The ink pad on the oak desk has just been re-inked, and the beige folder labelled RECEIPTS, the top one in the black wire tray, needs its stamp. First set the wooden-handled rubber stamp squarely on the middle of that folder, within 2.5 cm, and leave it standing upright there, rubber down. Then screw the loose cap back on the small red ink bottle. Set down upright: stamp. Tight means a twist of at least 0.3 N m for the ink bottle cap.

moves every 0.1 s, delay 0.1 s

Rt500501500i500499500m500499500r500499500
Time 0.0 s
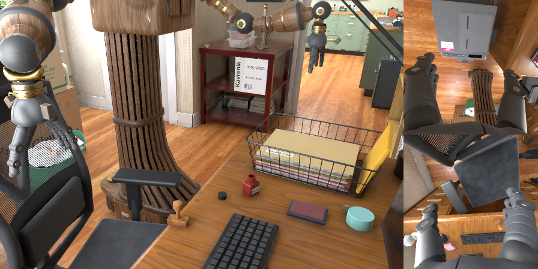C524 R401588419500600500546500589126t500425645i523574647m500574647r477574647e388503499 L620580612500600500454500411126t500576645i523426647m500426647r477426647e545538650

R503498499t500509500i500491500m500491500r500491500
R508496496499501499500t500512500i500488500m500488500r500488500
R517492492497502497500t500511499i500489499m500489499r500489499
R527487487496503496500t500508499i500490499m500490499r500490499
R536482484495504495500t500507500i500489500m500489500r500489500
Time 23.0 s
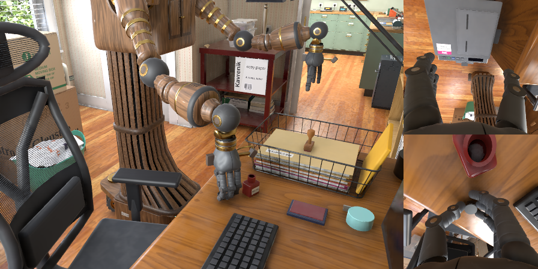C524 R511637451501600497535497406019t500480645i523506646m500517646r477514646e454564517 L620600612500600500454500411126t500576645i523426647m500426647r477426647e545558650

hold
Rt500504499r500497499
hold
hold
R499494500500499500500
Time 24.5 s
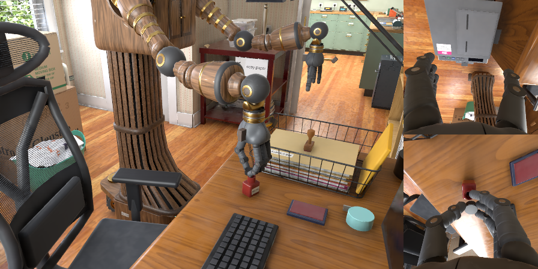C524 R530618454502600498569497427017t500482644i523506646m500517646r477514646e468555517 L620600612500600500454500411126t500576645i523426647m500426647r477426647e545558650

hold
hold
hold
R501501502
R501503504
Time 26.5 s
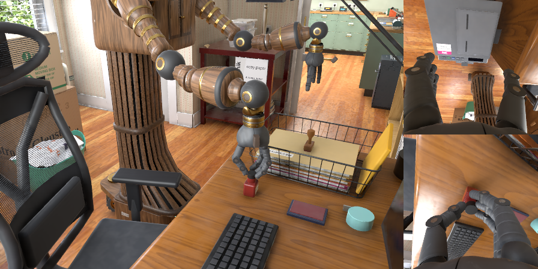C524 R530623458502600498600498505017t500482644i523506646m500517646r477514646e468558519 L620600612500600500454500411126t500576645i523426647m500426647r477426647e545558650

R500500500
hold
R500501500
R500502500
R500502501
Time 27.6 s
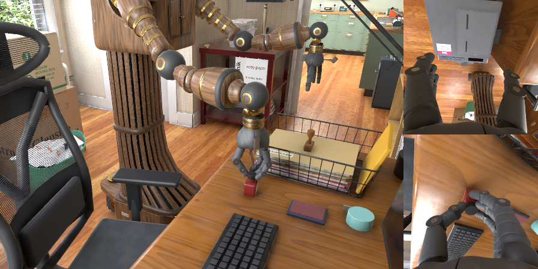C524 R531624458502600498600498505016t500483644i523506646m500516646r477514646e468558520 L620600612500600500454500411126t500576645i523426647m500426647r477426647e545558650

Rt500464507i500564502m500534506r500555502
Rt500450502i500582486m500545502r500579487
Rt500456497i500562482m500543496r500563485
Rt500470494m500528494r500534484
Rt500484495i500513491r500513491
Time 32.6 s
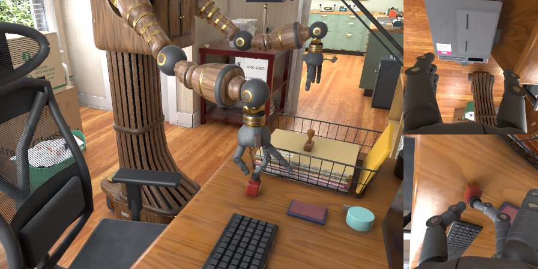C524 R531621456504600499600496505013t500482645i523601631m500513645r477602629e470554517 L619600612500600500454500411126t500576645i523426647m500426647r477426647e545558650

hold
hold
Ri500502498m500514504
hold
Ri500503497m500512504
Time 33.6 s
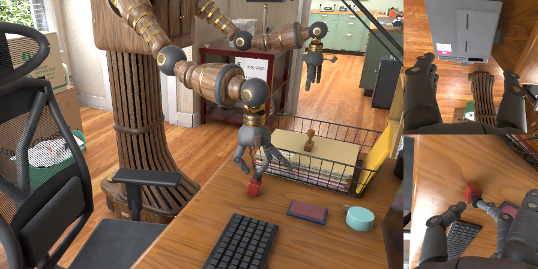C524 R531620456504600499600496505020t500482644i523601631m500519647r477602629e470554517 L620600612500600500454500411126t500576645i523426647m500426647r477426647e545558651

R498507502m500506503
R497507503
R496507503m500507503
R496507503
R496507502
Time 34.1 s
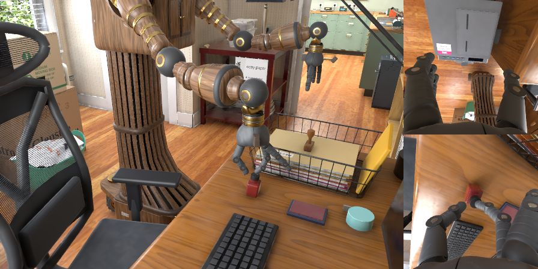C524 R530621456504600499600496505016t500482644i523601631m500516647r477602629e468556518 L620600612500600500454500411126t500576645i523426647m500426647r477426647e545558651

R497507502
R497507502m500509503
R497507502
hold
hold
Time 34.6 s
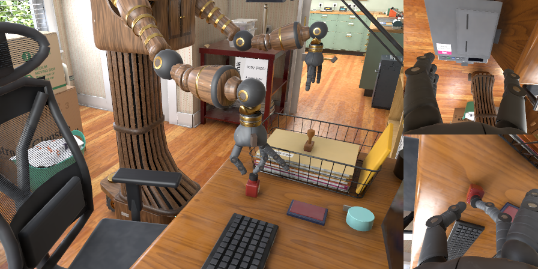C524 R529621456504600499600496505018t500482644i523601631m500517647r477602629e466558518 L620600612500600500454500411126t500576645i523426647m500426647r477426647e545558651

Rt500498501m500509502
R499506502t500495501m500512502
R499504502t500494500m500514501
R500503502t500496500
R503501501t500495500m500515501
R506500501t500496500m500514501
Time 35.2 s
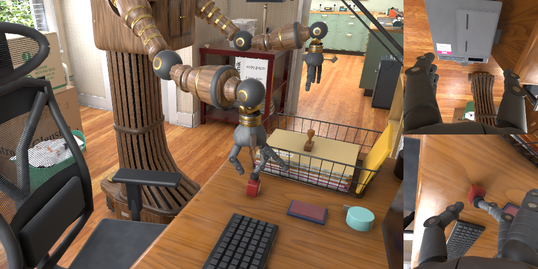C524 R528621456504600499600496504029t500477645i523601631m500524646r477602629e466558518 L620600612500600500454500411126t500576645i523426647m500426647r477426647e545558650

R508502500t500496500m500512501
R508503499501500501500
R506504500m500503501
R503505501m500498501
R500505501m500495501
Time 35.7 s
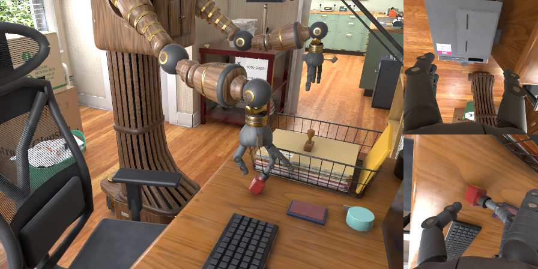C524 R532621456504600500600496504047t500473645i523601631m500537647r477602629e471553517 L620600612500600500454500411126t500576645i523426647m500426647r477426647e545558650

Rm500492501
Rm500489500
Rm500488500
R498505501m500489499
Rm500491499
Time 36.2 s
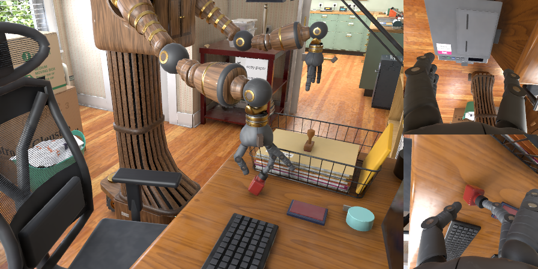C524 R533620456504600500600496504038t500473645i523601631m500529647r477602629e471552517 L620600612500600500454500411126t500576645i523426647m500426647r477426647e545558651

Rm500495500
hold
Rm500503502
Rm500506503
Rm500509503
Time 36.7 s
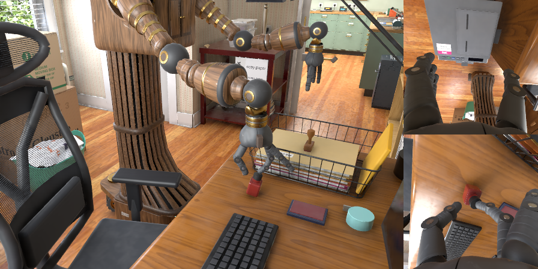C524 R532621456504600500600496504026t500473645i523601631m500517645r477602629e471552517 L620600612500600500454500411126t500576645i523426647m500426647r477426647e545558650

R499504501m500510503
R497504501m500512503
R495504501m500512503
R494504502m500512503
R494504502
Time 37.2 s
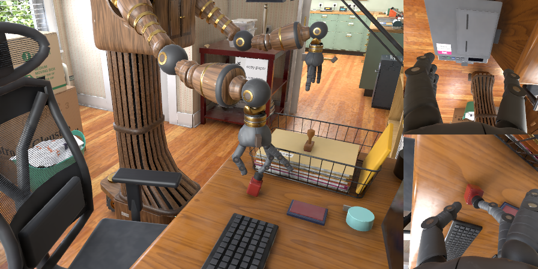C524 R531621456504600500600496504033t500473645i523601631m500523646r477602629e470553517 L620600612500600500454500411126t500576645i523426647m500426647r477426647e545558650

R493505501m500509503
R494505501
R494505502
R495505502
R496504502m500506502
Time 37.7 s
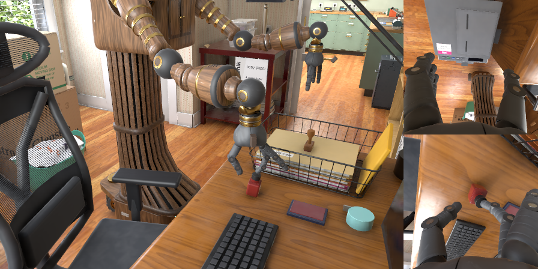C524 R528621456504600500600496504036t500473645i523601631m500527647r477602629e467557517 L620600612500600500454500411126t500576645i523426647m500426647r477426647e545558651

R497504501m500506502
R499504501m500505502
hold
Rm500505501
Rm500505501
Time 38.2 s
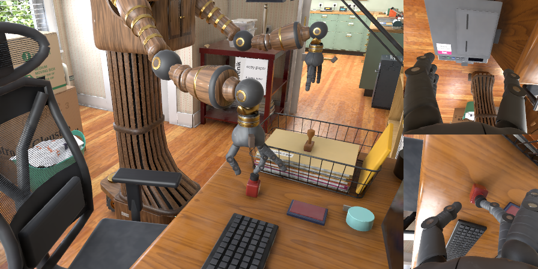C524 R527621456504600500600496504036t500473645i523601631m500526647r477602629e465558517 L620600612500600500454500411126t500576645i523426647m500426647r477426647e545558651

R500503501
R499501501
R498499501m500505501
R499497501
R500493500m500502500
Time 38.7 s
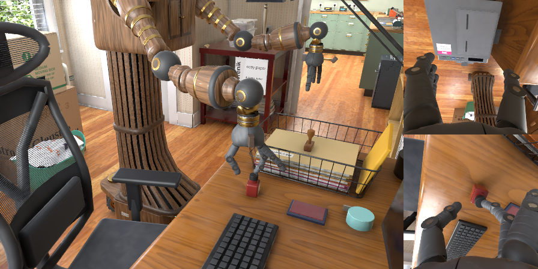C524 R527621456503600500600497504039t500473645i523601631m500529648r477602629e465558517 L620600612500600500454500411126t500576645i523426647m500426647r477426647e545558651

R500490500m500497499
R503490500m500496499
R508493499m500496499
R512498499
R513503499
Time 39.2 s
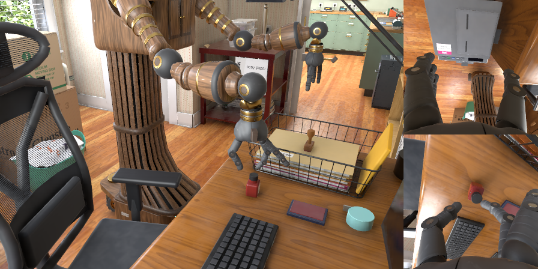C524 R529617456503600500600497504036t500473645i523601631m500527647r477602629e466557517 L620600612500600500454500411126t500576645i523426647m500426647r477426647e545558650

R510505499m500499500
R504506500
R500505500
hold
hold
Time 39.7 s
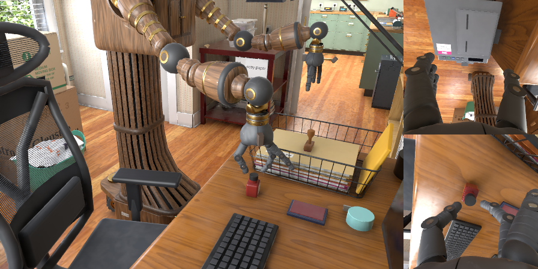C524 R532619456503600500600497504035t500473645i523601631m500526647r477602629e472552517 L620600612500600500454500411126t500576645i523426647m500426647r477426647e545558650

hold
R499506500
R499512500
R500509500
R500504500
hold
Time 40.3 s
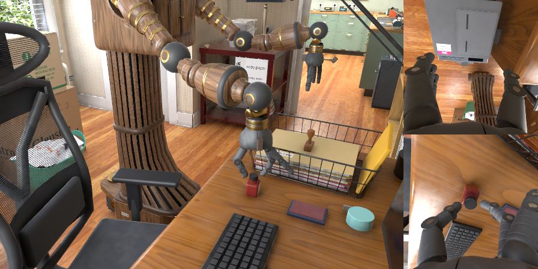C524 R532623456503600500600497504035t500473645i523601631m500526647r477602629e473551517 L620600612500600500454500411126t500576645i523426647m500426647r477426647e545558650

hold
Rt500504500i500502498m500496500
Rt500505500m500495500
Rt500505500m500495500
Rt500505500i500502498m500495500
Rt500505500m500495500
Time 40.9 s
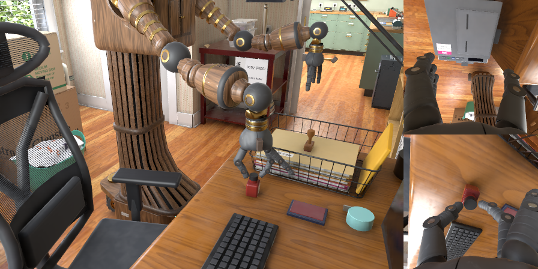C524 R532623456503600500600497504027t500477645i523601631m500522647r477602629e473551517 L620600612500600500454500411126t500576645i523426647m500426647r477426647e545558651

Rt500503499i500502498m500496499
Rt500512495i500500499m500481492r500497503
Rt500521490i500497502m500468483r500495504
Rt500523490i500495504m500467482r500494505
Ri500495504m500467483r500494505
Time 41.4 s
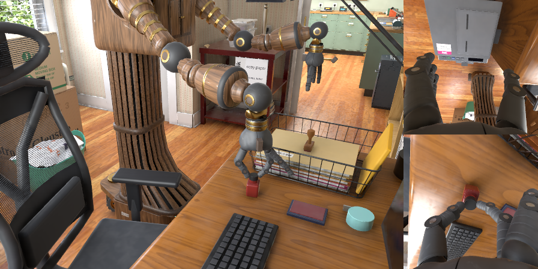C524 R532623456503600500600497504020t500480644i523597634m500518646r477600631e473551517 L620600612500600500454500411126t500576645i523426647m500426647r477426647e545558651

Rt500523490i500496503m500466482r500494505
Rr500493505
Ri500498501r500493504
Ri500498501r500493504
R500502501r500493504
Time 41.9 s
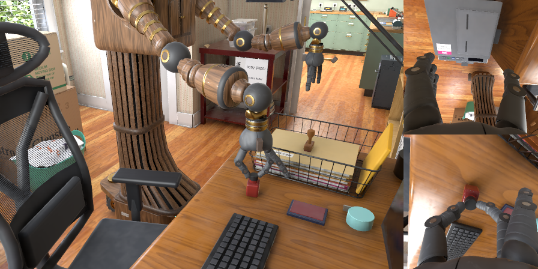C524 R532623456503600500600497504019t500481644i523590639m500518646r477590639e473551517 L620600612500600500454500411126t500576645i523426647m500426647r477426647e545558650

R500504501500503500500i500496502r500493504
R500503501500520500500i500495503r500493504
R500502501500539500500t500522490i500495503r500494503
R500502500500547500500i500496502r500495502
R500503500500549500500
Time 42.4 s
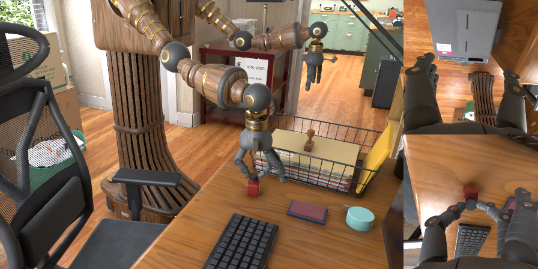C524 R532624456503600499597497474019t500481644i523585642m500518646r477581644e472552518 L620600612500600500454500411126t500576645i523426647m500426647r477426647e545558650

R499503501500549500500
R498502501500550500500i500497501
R499502500500551500500
R499503500501551500500
R499502500501551500500i500498501
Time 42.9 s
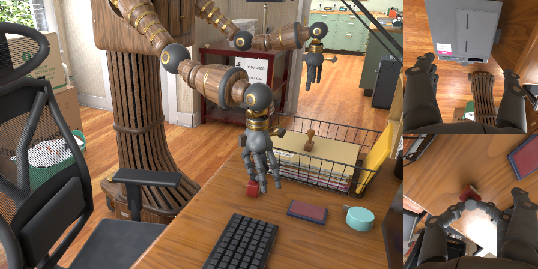C524 R532624455501600497536496407019t500481644i523580644m500518646r477577645e473553518 L620600612500600500454500411126t500576645i523426647m500426647r477426647e545558651

R498502500500551500500
R498502500500551501500
R498502500500551501500
R498503500500552500500
R499502500500551500500
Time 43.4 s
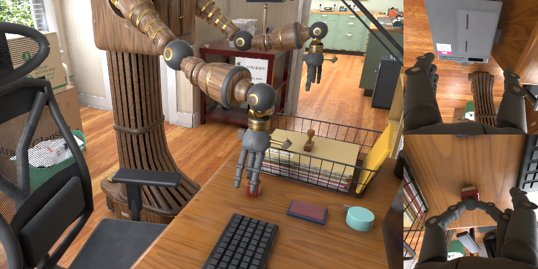C524 R532624455498600497444497417019t500481644i523578645m500518646r477577645e475549518 L620600612500600500454500411126t500576645i523426647m500426647r477426647e545558650

R498502500500551500500
R498503501500551500500
R499502501501550501500
R499502500501550501500
R499502501500548500500
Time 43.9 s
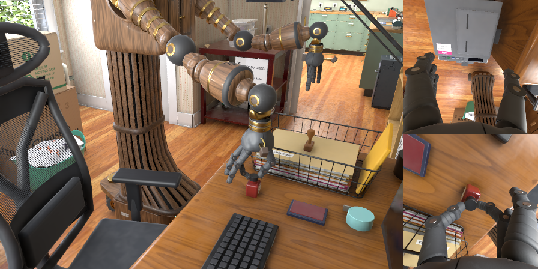C524 R532624456497600500400497500019t500481644i523578645m500518646r477577645e478544517 L620600612500600500454500411126t500576645i523426647m500426647r477426647e545558650

R499502501500531500500
R499502500500511500500
hold
hold
R499500501
